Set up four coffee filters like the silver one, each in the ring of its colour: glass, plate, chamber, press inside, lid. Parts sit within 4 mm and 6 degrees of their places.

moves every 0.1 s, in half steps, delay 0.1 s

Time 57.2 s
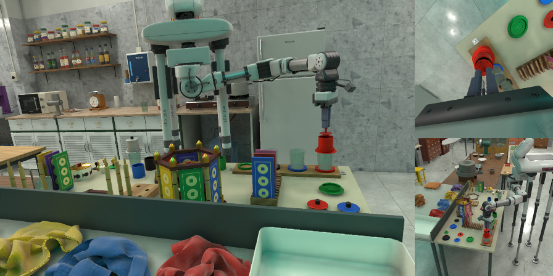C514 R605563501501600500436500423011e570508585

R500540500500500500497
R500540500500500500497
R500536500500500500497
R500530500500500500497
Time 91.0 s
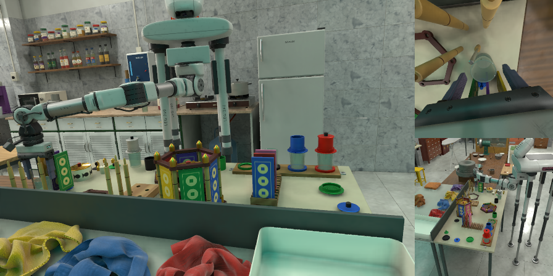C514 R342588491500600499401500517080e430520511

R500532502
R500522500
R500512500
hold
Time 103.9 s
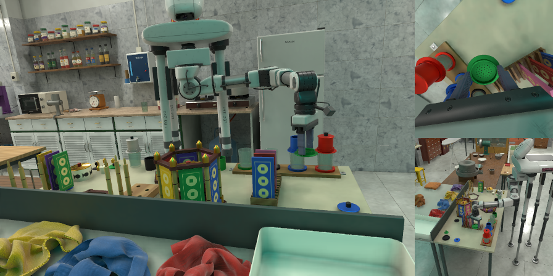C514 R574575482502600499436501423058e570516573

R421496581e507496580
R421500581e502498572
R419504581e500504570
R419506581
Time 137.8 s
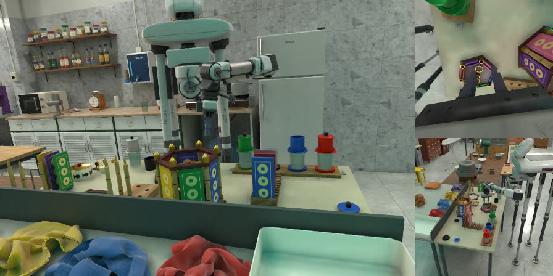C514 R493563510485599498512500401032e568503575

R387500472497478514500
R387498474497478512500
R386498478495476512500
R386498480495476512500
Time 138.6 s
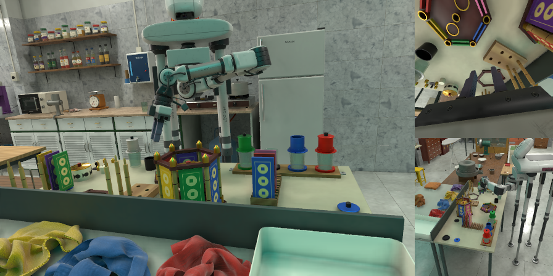C514 R441562501469594484545500411032e547496530

R385498490491478513500
R385498492491478513500
R387498496491476511500
R387498498491476511500
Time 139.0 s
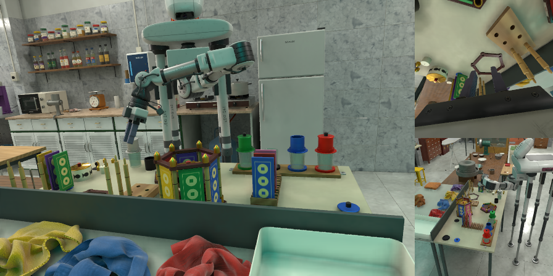C514 R416562499465590474559499419032e526492514

R388498500491478511500
R386496504491478511500
R388498506491478511500
R388498508491478509500
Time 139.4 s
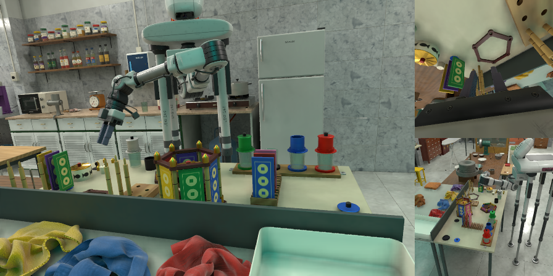C514 R395561500463586464570500429032e507491505

R391498511491476509500
R391498513489476509500
R393500515489478509500
R401500517489480507500
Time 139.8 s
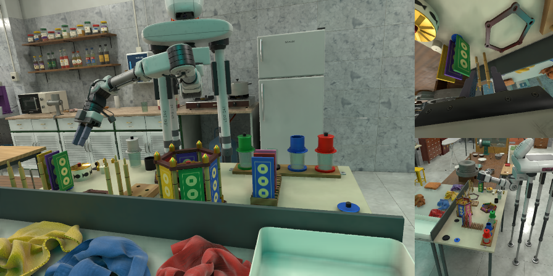C514 R369561503465580450582500443032e471494500

R421502515490484505500
R445504511494490504500
R472504506496494502500
hold
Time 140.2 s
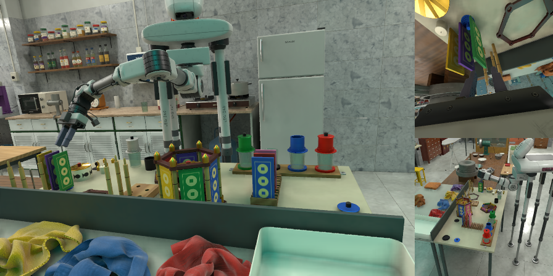C514 R356562506468576444587500451032e456496503

R500500500500500500500
hold
R502502498500500500512
R506514497
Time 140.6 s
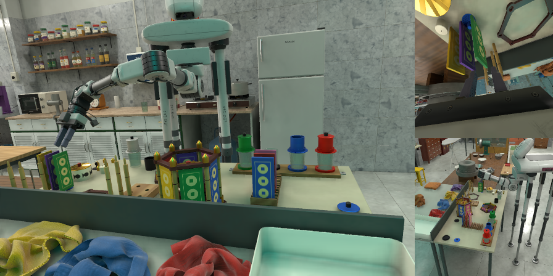C514 R356562506468576444587500451032e455496503

R508526495
R506540496
R504550498e499520494
R502556500500502500500e492524497
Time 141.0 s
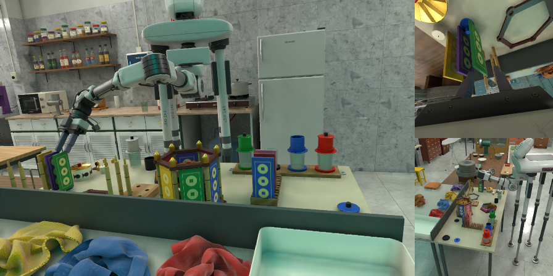C514 R357568505468576444587500451044e456499502

R500554500e490528497
R500554500e490530497
R500554500
R500556502
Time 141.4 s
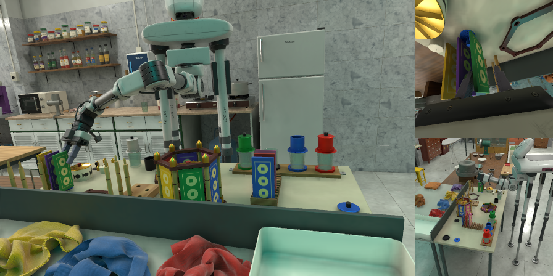C514 R357581505468576444587500450044e453506501

R500554502
R500550500
R500542498
R502526500
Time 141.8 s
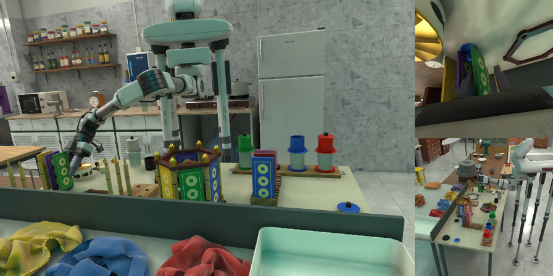C514 R357591505468576444587500450044e452511501

hold
hold
hold
R498508500
R498516500
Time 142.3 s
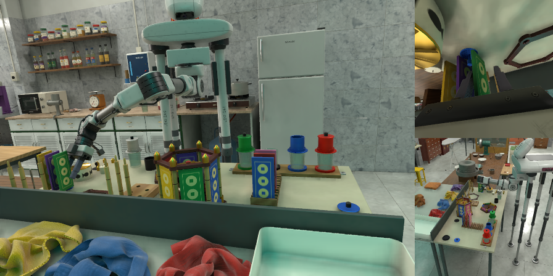C514 R358593505468576444587500450044e452514501

R498520500
R500516500
R503508506
R507502511
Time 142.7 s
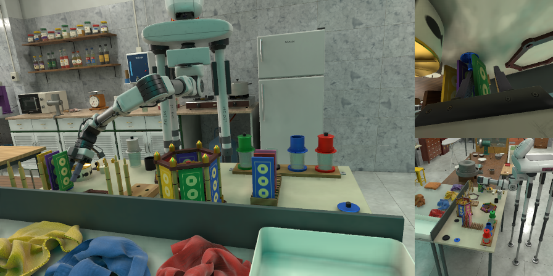C514 R357597505468576444587500450044e451516501

R509502515e500494500
R510502517
R508502517502500500500
R509500515
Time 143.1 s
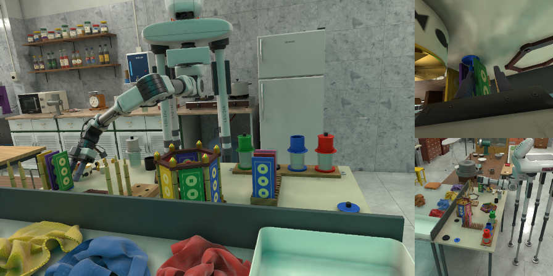C514 R359597508467576444587500450044e451515501

R509498513
R509498515
R507500515
R507500515
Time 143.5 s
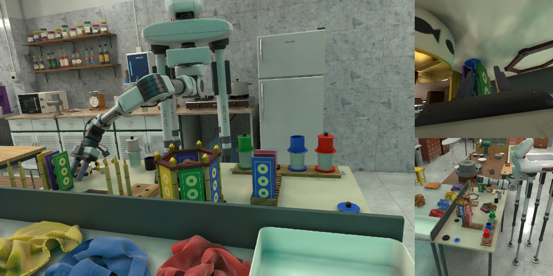C514 R361597511468576444587501450044e451516501

R505496510
R502490504
R500486500
R500484498
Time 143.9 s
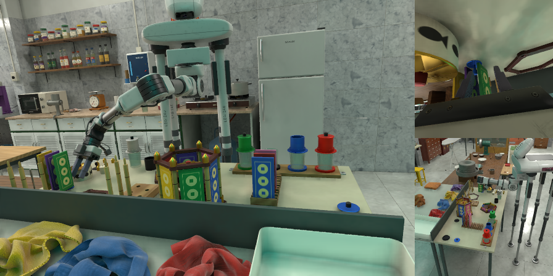C514 R362596513468576444587501450044e451515501

R500488498
R500496500
hold
hold
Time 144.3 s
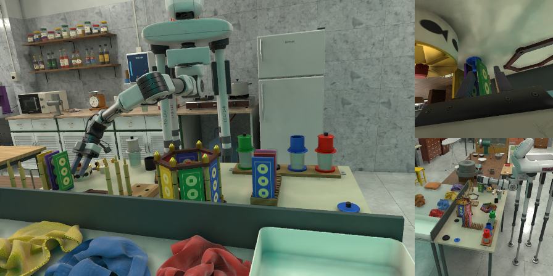C514 R362594513468576444587501450044e452514501

hold
R500480500500500500476
R500460500
R500448500e504462504
R500446500
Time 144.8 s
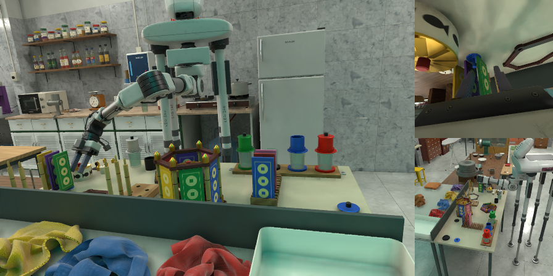C514 R362590513467576444587501450044e452512501

R500444500
R500444500
R500444500
R500446500500498500500
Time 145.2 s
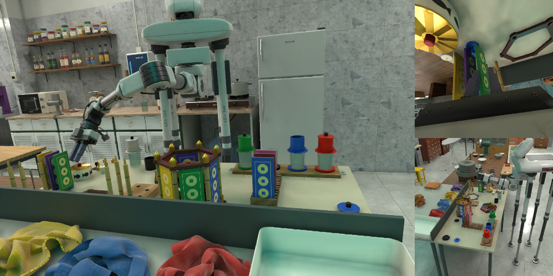C514 R362578513467576444587501450020e454504501

R498454500504494498500
R494462503510490495500
R490472505515484493500
R491484509521478490500
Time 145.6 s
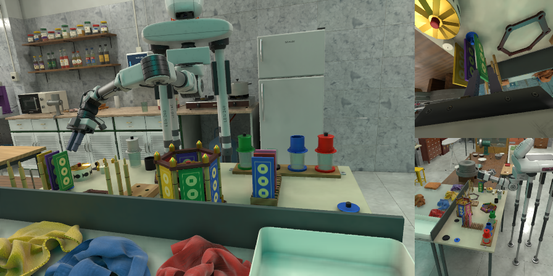C514 R362568513471579446589501454020e455499502

R489492511525476490500
R487498513527476490500
R487504511525476492500
R489510511524476494500
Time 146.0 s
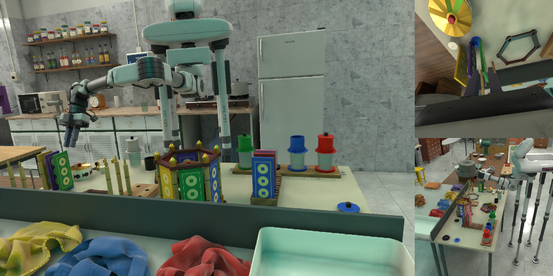C514 R359565516485589457595501469020e450501503

R491522509520482494500
R492536505514488497500
R496548502
R500552502
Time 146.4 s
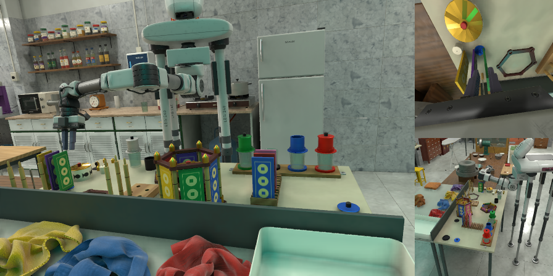C514 R357571517494595469599500483020e445507504

R500554500
R500556500
R500556500
R500554500
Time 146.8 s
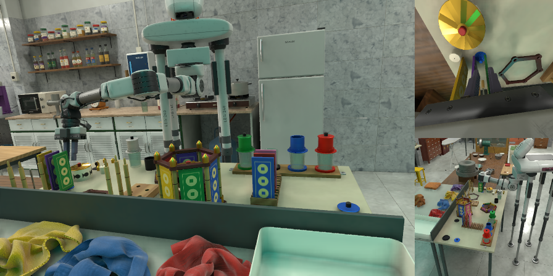C514 R357583518494595469599500483020e444513504

R500550500
R500544500
R500526500
R500510500
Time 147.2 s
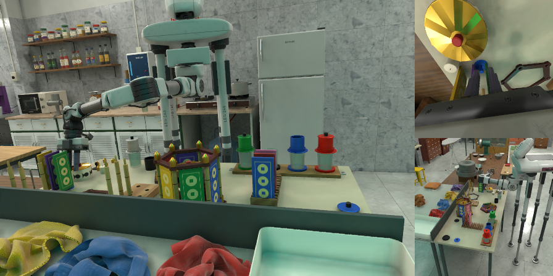C514 R357593518494595469599501483020e443518504

hold
hold
R500482498
R500466498
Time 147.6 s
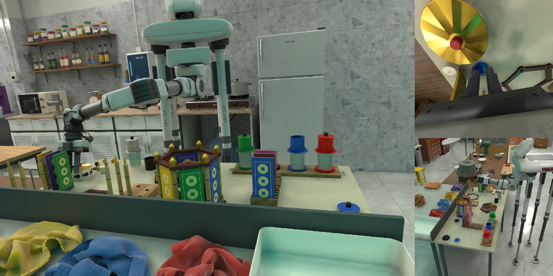C514 R357593518494595469599501483020e443518504

R500454500
R500448502
R500432500
R500418500
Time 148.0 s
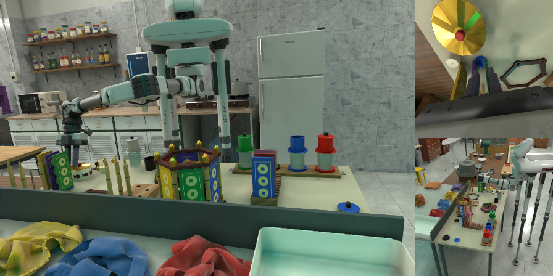C514 R357585517494595469599501483020e444513504

R500414500
R500418500
R500434500
R500454500
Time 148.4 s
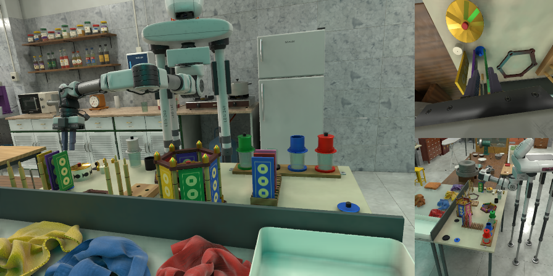C514 R357567518494595469599501483020e446505504

R500476500
hold
hold
hold
